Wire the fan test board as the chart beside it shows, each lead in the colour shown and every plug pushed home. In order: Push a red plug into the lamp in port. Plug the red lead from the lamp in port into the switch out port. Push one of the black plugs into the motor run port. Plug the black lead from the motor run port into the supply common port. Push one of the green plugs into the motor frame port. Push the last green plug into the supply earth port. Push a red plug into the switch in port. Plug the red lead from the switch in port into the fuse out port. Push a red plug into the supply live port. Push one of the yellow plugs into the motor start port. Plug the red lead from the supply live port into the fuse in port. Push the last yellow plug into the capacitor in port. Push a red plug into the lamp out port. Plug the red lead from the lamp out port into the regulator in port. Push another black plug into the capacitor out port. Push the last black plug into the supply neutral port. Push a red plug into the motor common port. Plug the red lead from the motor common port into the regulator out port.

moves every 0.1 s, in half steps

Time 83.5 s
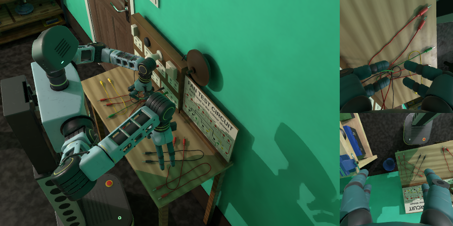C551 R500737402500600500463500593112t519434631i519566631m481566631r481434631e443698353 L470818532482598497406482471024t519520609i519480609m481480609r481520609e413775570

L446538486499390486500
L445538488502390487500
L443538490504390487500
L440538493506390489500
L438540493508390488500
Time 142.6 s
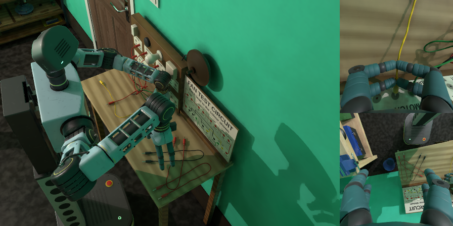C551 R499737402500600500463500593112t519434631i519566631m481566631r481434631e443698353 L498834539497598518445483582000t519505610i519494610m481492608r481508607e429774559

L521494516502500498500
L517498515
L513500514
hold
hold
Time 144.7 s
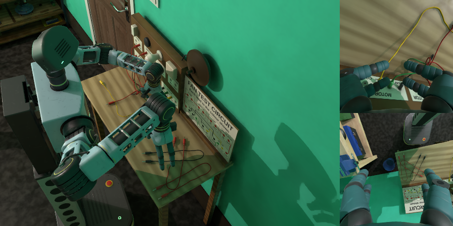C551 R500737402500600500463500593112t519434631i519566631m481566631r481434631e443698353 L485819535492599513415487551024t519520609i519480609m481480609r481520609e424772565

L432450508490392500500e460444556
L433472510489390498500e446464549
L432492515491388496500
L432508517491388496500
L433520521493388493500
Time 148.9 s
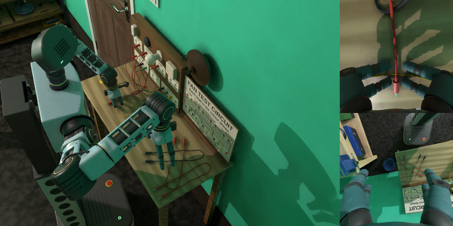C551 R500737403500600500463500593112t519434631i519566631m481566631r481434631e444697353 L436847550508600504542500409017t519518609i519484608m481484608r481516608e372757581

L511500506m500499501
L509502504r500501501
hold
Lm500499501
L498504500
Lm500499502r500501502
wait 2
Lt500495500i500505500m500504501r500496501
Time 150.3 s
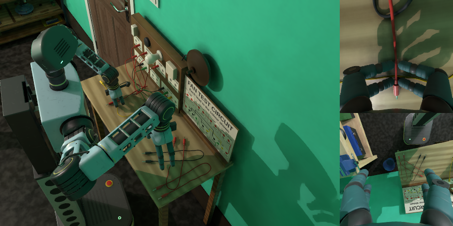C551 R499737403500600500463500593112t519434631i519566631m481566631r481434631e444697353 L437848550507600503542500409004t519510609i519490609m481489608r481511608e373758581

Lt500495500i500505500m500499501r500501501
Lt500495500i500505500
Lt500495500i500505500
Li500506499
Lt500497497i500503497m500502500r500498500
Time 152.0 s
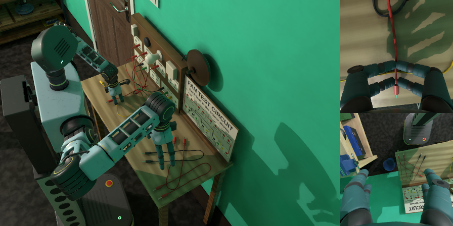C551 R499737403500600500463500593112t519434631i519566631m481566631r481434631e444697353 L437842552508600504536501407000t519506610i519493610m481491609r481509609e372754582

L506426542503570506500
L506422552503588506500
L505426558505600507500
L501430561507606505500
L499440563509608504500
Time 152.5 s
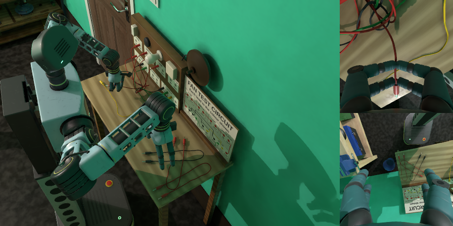C551 R500737403500600500463500593112t519434631i519566631m481566631r481434631e444697353 L439827562506600503478504402000t519506610i519493610m481491609r481509609e369742583

L496448566509610502500
L496454568509610502500
L492460569511610502500
L491462571510610500500
L489462573510610498500
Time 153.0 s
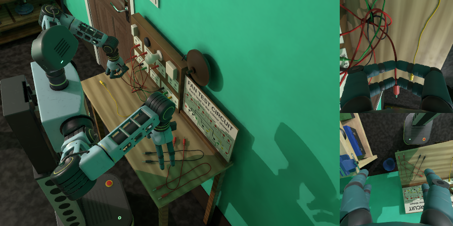C551 R500737403500600500463500593112t519434631i519566631m481566631r481434631e444697353 L438818575508600504417509445000t519506610i519493610m481491609r481509609e365731582

L487462574509610496500e477458484
L488462577509610494500
L486464580507610495500
L487466582507610495500
L487468586507610493500
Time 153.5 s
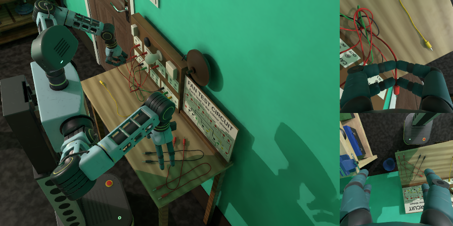C551 R499737403500600500463500593112t519434631i519566631m481566631r481434631e444697353 L437811591513599501403513518000t519506610i519493610m481491609r481509609e361724579

L490468587504610491500
L496472586504602491500
L503476583502592491500
L515482572503572493500
L525488560501552496500
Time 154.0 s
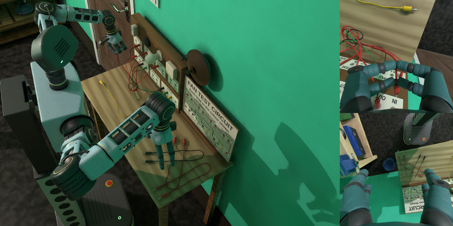C551 R499737403500600500463500593112t519434631i519566631m481566631r481434631e444697353 L437806608517598492436517575000t519506610i519493610m481491609r481509609e362728580

L531492545502530498500
L530494531
L521498516
L512498508
hold
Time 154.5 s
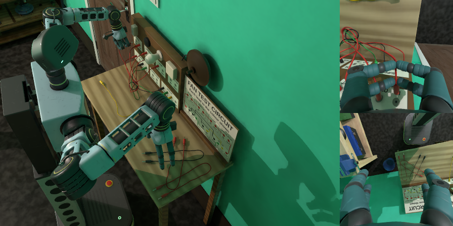C551 R500737403500600500463500593112t519434631i519566631m481566631r481434631e443697353 L443805614517598490447518583000t519506610i519493610m481491609r481509609e368736583

hold
hold
L502498502500504500500
L505496505500506498500
L510496508502508498500
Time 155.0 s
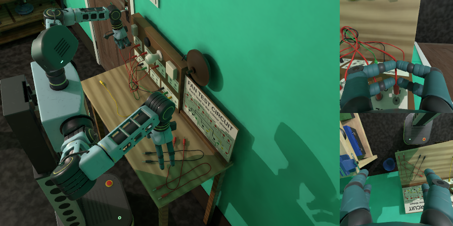C551 R499737403500600500463500593112t519434631i519566631m481566631r481434631e444697353 L443805615517598490449518584000t519506610i519493610m481491609r481509609e369737583

L512496510502508498500
L514496512502506500500
L516496511
L517494513
L516492511
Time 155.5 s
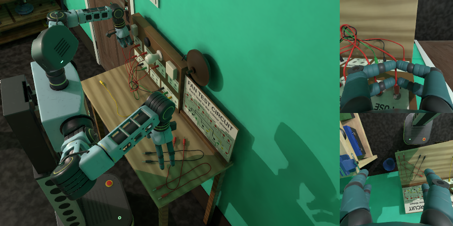C551 R499737403500600500463500593112t519434631i519566631m481566631r481434631e444697353 L447804618517598490451517586000t519506610i519493610m481491609r481509609e372741584

L517492513
L519494513
L519496513
L516496509
L514498508
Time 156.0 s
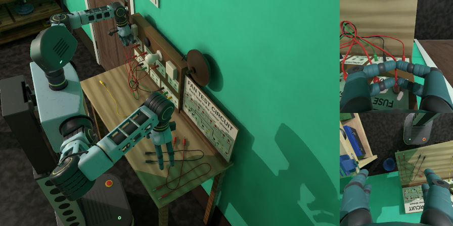C551 R499737402500600500463500593112t519434631i519566631m481566631r481434631e444697353 L449803620517598490451517586000t519506610i519493610m481491609r481508608e376745584

hold
hold
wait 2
Lt500498497i500504497m500502498r500499498
L504500501t500504498i500497498m500497499r500504499
L500500500t500512499i500490499m500491500r500509500
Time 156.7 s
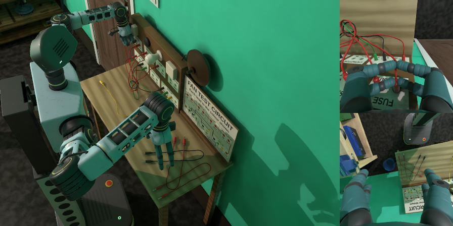C551 R499737402500600500463500593112t519434631i519566631m481566631r481434631e444697353 L450803620517598490451517586000t519507609i519492609m481490608r481509608e376746584

L497498496t500513500i500488500m500490501r500511501
L490498492m500490501r500509501
L483496487i500494500m500493501r500505501
L477494484m500495500
L470488481m500499500
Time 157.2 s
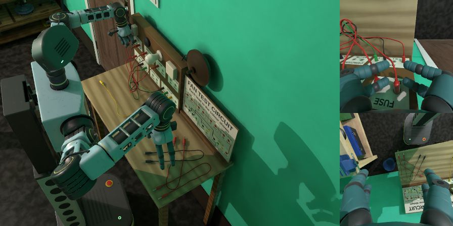C551 R500737403500600500463500593112t519434631i519566631m481566631r481434631e444697353 L448803619517598490451517586023t519520609i519480609m481478609r481520609e374743584

L463484476500496500500m500501500
L460486469500488502500m500502500
L453498454499470504500
L448516436498452509500
L444538419498430511500
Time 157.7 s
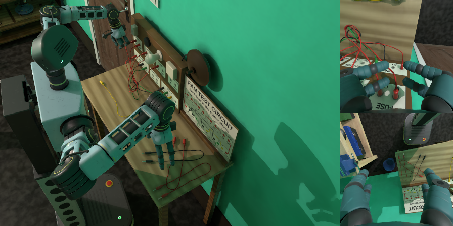C551 R499737403500600500463500593112t519434631i519566631m481566631r481434631e444697353 L440802612516598493440515579024t519520609i519480609m481479609r481520609e365732582

L441556403496414513500
L442568395493402516500
L442574393491396516500
L444578394488396514500
L445582398488398512500
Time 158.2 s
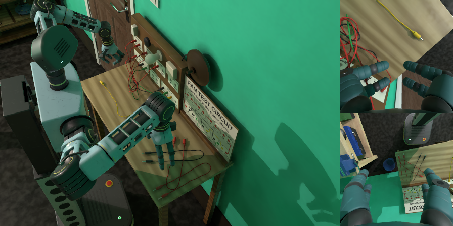C551 R499737403500600500463500593112t519434631i519566631m481566631r481434631e444697353 L428815593508600498404508525024t519520609i519480609m481480609r481520609e360721578

L448588406488404510500
L452592415487410508500
L457592431487422506500
L464586446489436504500
L471572465492456503500
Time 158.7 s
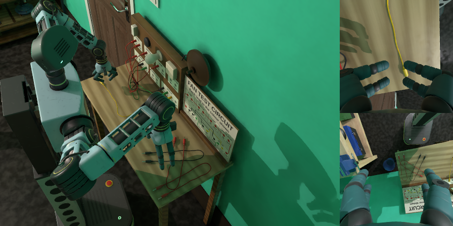C551 R499737403500600500463500593112t519434631i519566631m481566631r481434631e444697353 L419834577504600494406502466024t519520609i519480609m481480609r481520609e362725580

L478554480496472501500
L484536493498484500500
L490520500
L494510501
hold
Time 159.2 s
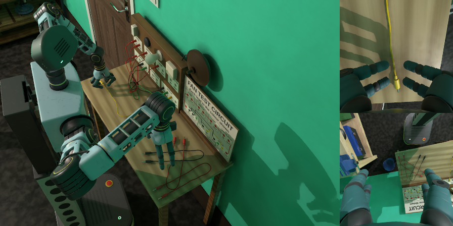C551 R499737403500600500463500593112t519434631i519566631m481566631r481434631e444697353 L416842575505600492411501454024t519520609i519480609m481480609r481520609e363729581

hold
hold
L501506504500490500500t500496500i500504500m500504500r500496500
L501516508500482502500t500498499i500503499m500503499r500497499
L499526508500476502500t500497500i500504500m500504500r500496500
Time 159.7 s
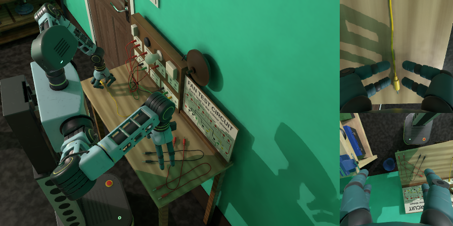C551 R499737403500600500463500593112t519434631i519566631m481566631r481434631e444697353 L416843576504600492414500448019t519517609i519482609m481482609r481518609e364730581

L499530508500476502500t500498499i500502499m500502499r500498499
L499526506500484500500t500499500i500500501m500500501r500500501
L499520504i500501500m500501500r500499500
hold
Li500501500m500501500
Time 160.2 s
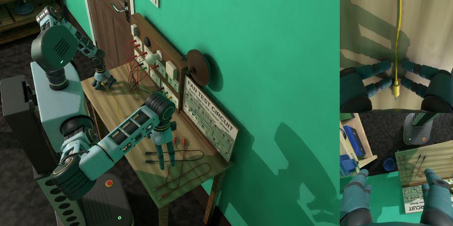C551 R499737403500600500463500593112t519434631i519566631m481566631r481434631e444697353 L416847577505600493419500441016t519516609i519484609m481484608r481516608e364734582

Lr500500501
Lm500500501
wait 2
Lt500495500i500505500m500504501r500496501
hold
Lt500495500m500504501r500496501
Lt500495500i500505500m500504501r500496501
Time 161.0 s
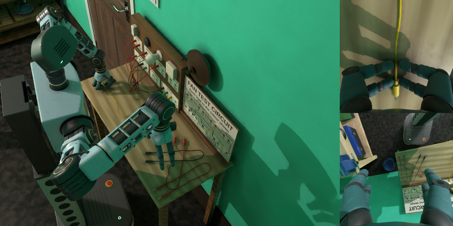C551 R499737403500600500463500593112t519434631i519566631m481566631r481434631e444697353 L416847577505600493419500441007t519512609i519488609m481488608r481512608e365734582

Lt500495500i500505500m500504501r500496501
Lt500495500i500505500m500504501r500496501
Lt500496500i500505500m500499501r500501501
Lt500499499i500502499m500502499r500498499
Lt500498498i500504497m500504498r500496498
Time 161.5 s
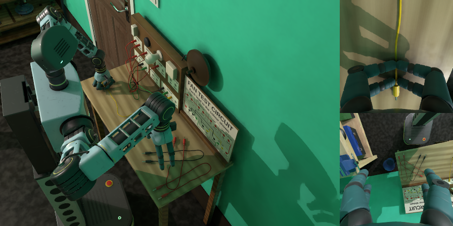C551 R499737403500600500463500593112t519434631i519566631m481566631r481434631e444697353 L416847577505600493419500441000t519506609i519493609m481491608r481509608e365734582

Lm500505498r500495498
Lt500497498
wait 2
L500496498
L500488498
L503472495500504500500
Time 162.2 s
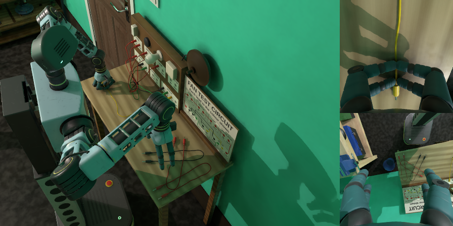C551 R499737403500600500463500593112t519434631i519566631m481566631r481434631e444697353 L416847577505600493419500441000t519506608i519494608m481491609r481508609e364734582

L506454491502512500500
L518434478504528499500
L530422466506544497500
L548418452509566496500
L558422442511582494500
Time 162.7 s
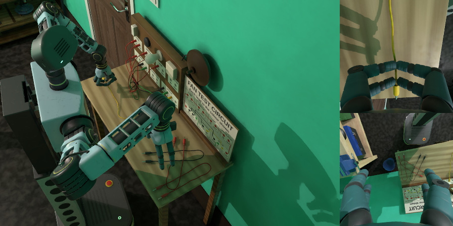C551 R499737403500600500463500593112t519434631i519566631m481566631r481434631e444697353 L421835573505600495409502460000t519506608i519494608m481491609r481508609e363727580

L567434435513596492500
L573446432512604490500
L577458431512610488500
L579466432512610486500
L580470436507610482500
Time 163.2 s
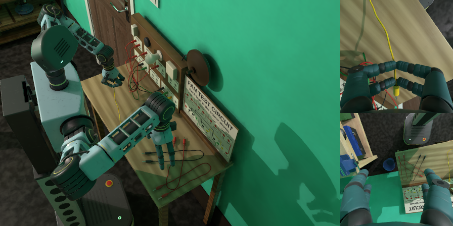C551 R499737403500600500463500593112t519434631i519566631m481566631r481434631e444697353 L435824559510600499405510530000t519506608i519494608m481491609r481508609e366733582

L581474442505606481500
L587478451498594480500
L595484462494576479500
L600492479486552478500
L601498496482532479500e545564500
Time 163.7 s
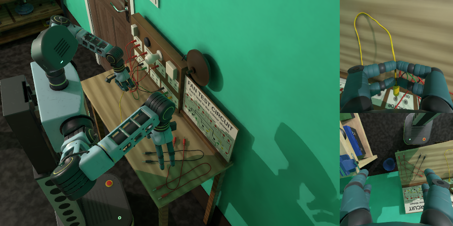C551 R499737403500600500463500593112t519434631i519566631m481566631r481434631e444697353 L453820550520597488442521578000t519506608i519494608m481491609r481508609e373749583

L592506512482516481500e544550498
L580512526485506486500
L564520539490502490500
L551526545495500495500
L538530550
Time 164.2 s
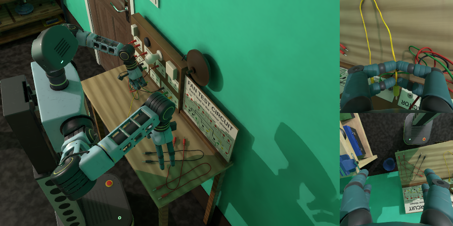C551 R500737403500600500463500593112t519434631i519566631m481566631r481434631e443697353 L470823554526594476450534580000t519506608i519494608m481491609r481508609e381758582

L529532547
L518536541
L509536535
L502536530
L499534527
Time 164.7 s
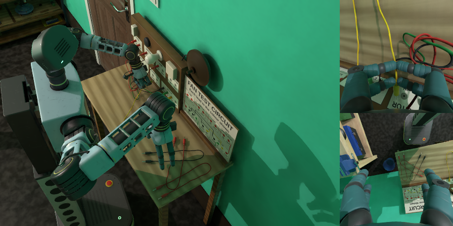C551 R500737403500600500463500593112t519434631i519566631m481566631r481434631e443697353 L474830562526594476450534580000t519506608i519494608m481491609r481508609e385763581

L498530521
L499524516
L498516511
L499510506
hold
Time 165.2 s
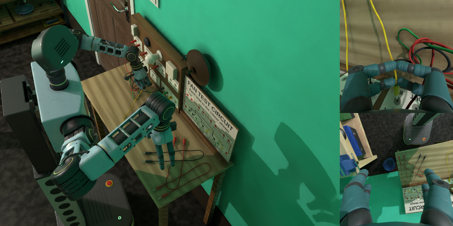C551 R500737403500600500463500593112t519434631i519566631m481566631r481434631e443697353 L474834565526594477450534580000t519506608i519494608m481491609r481508609e385764581

L498502502
hold
hold
hold
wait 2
L500500502502504498500
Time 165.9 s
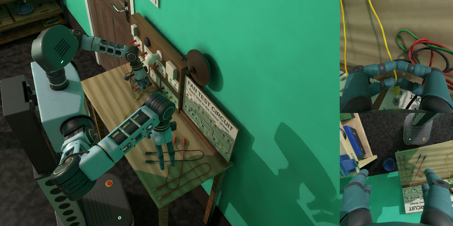C551 R500737403500600500463500593112t519434631i519566631m481566631r481434631e443697353 L474835566527594477450534580000t519506608i519494608m481491609r481508609e385764581

L503500506502506498500
L508500511502508498500
L513500514502508498500
L515498514502506498500
L517498513502504498500
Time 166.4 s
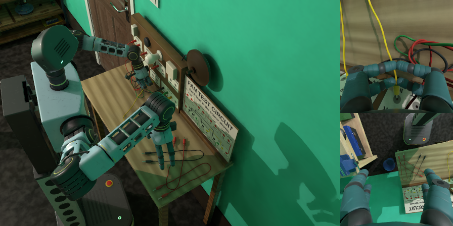C551 R500737403500600500463500593112t519434631i519566631m481566631r481434631e443697353 L476835568527593477454534582000t519506608i519494608m481491609r481508609e387765580

L515494514503500495500
L515490514503498493500
L515490516
L519492517503498495500
L519496515
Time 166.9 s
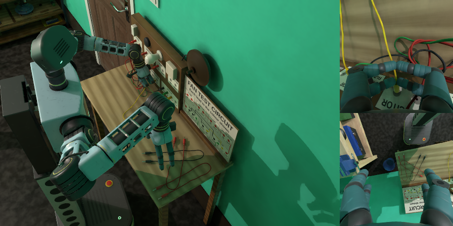C551 R499737402500600500463500593112t519434631i519566631m481566631r481434631e444697353 L479834570530593478455534583000t519506608i519494608m481491609r481508609e389766580

L517498513
hold
hold
hold
hold
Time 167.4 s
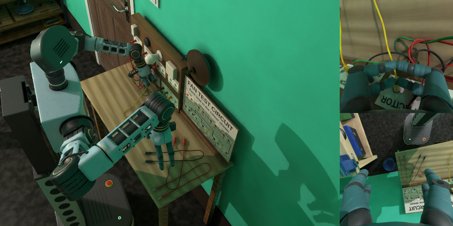C551 R499737402500600500463500593112t519434631i519566631m481566631r481434631e444697353 L481833571531593480455533583000t519506608i519494608m481491609r481508609e390766580

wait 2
Lt500499499i500502498m500503498r500497498
L502498502t500505500i500496500m500497499r500503499
L500498500t500512500i500489500m500491500r500510500
L496500499t500513501i500487501m500489501r500511501
L491500494t500512501i500487501m500490501r500511501
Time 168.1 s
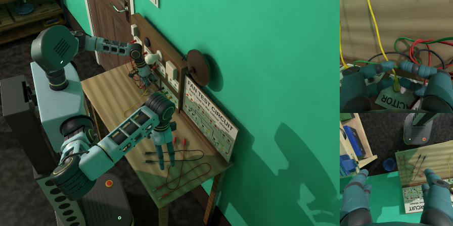C551 R500737403500600500463500593112t519434631i519566631m481566631r481434631e444697353 L481833571531593480455533583013t519515609i519486608m481485609r481515609e389766580

L484498491t500508500m500495500r500508500
L477494486t500505500i500497500r500506500
L474490482r500504500
L473480476t500499500i500501500
L472470471t500497500r500498500
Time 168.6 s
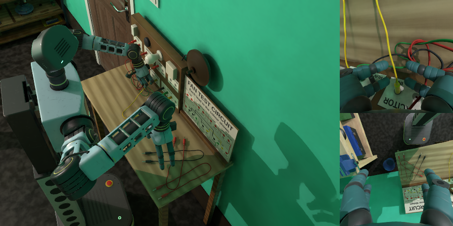C551 R499737403500600500463500593112t519434631i519566631m481566631r481434631e443697353 L478832569531593479455533583028t519523609i519479609m481480609r481523609e386764581

L468458459i500501500r500497500
L466448447
L465442433500498502500r500498500
L465440419501492506500
L470444404504486509500
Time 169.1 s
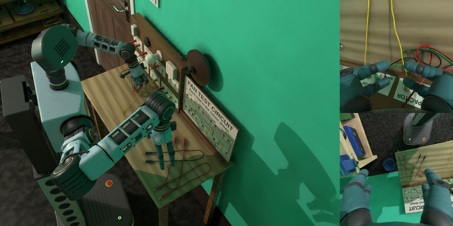C551 R499737403500600500463500593112t519434631i519566631m481566631r481434631e443697353 L471822558530593481453532582024t519520609i519480609m481480609r481520609e380757583

L476450391505480513500
L492466381507472515500
L508482379508466519500
L528504377508460521500
L544522378509458525500
